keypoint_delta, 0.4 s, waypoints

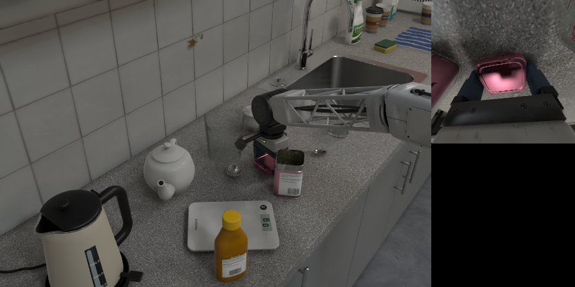R 152 787 1073, 0 100 0, -57 0 82, 81. Camera 802, -1 56 83, 100 1 0

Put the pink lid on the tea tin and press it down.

R500479500494500508506500492
